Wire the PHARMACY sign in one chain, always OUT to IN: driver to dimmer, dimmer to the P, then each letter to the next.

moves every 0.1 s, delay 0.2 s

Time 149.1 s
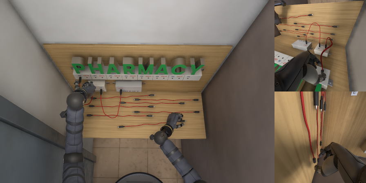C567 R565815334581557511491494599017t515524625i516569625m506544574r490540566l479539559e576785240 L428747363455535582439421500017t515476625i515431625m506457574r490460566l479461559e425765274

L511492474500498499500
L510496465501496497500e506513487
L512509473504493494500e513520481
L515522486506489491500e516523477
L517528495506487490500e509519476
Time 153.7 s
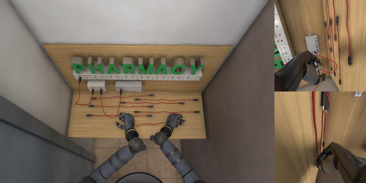C567 R565819334581557512489494599000t513536625i516558626m506544572r490540564l479540557e576785240 L475790329426557535457499410017t515476625i515431625m506457574r490460566l479461559e441785244

Rm500500497l501501498e492504494
R499502500m500500497r500500497l501501498e483506488
Rm500500497r500500497l500500498e479506486
Re483505488
Rm500500497r499501498l500500498
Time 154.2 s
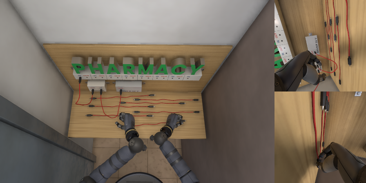C567 R565819334581557512490494599000t514536624i516558626m506544568r491540559l479541554e570787236 L475790329426557535457500410017t515476625i515431625m506457574r490460566l479461559e441785244

hold
Rm500500497r499501498l500501498
hold
hold
R503496503499499501500t502516494i502483493m500501499r500502499e508498504 L505507500501497500500
R508490507499499503500t503519493i503480492e518495511 L512515500501494500500
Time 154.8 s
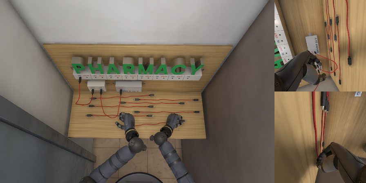C567 R565819334581557512489493599000t514536624i516558626m506544564r490541556l478541551e568787235 L475790329426557535457500410017t515476625i515431625m506457574r490460566l479461559e441785244

R517487515498500507500t503517494i503483493e524492516 L520521501502490500500
R524490520497500511500t502511497i502489496e521492516 L525525501502488500500
R522492518497500515500t502510497e516493511 L528528501503486499500e532494512
R517494513496500517500i499491496 L527529501503486499500e527490521
R513495511496500518500i500491497 L521527500503488499500e521489522
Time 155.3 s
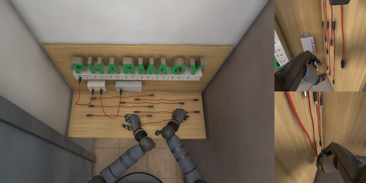C567 R574815342571570510490496599000t514536625i517558626m506545563r490543556l478541551e578784241 L485802328420556522475503403017t515476625i515431625m506457574r490460566l479461559e455784247

R511495510496500518500 L516525498502491499500e515490519
R510496508497500517500 L511520498501494499500e511492513
R509497506497500516500 L507514498500496499500e508495507
R507497504498500512500 L503507498
R505498503498500508500 L501502499500500500500
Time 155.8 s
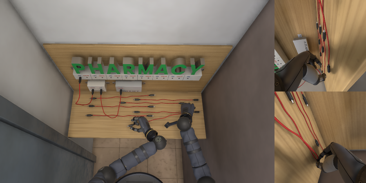C567 R579813346545589505490500600001t514536625i516558626m506545563r490543556l478541551e584781245 L493814328418557511491506401017t515476625i515431625m506457574r490460566l479461559e463780255

R502499501499500504500
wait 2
R500500500
hold
Le494495512
Le489490523
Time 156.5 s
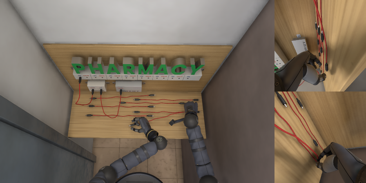C567 R580813347539592503490500600001t514536625i516558626m506545563r490543556l478541551e585781246 L494815327418557511491506401017t515476625i515431625m506457574r490460566l479461559e463780255

Le488487527
L500500501e490485526
Le492483526
Le494482525
Le496481524
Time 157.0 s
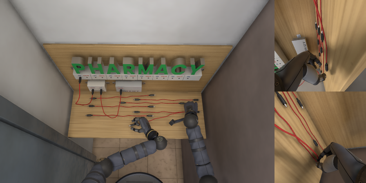C567 R580813347539592503490500600001t514536625i516558626m506545563r490543556l478541551e585781246 L494815328418557511491506401017t515476625i515431625m506457574r490460566l479461559e458772269

L501497501500498500500e501484519
L503492504500494500500e510488511
L504492504499493499500
L503498502499495499500
L501504501500497500500
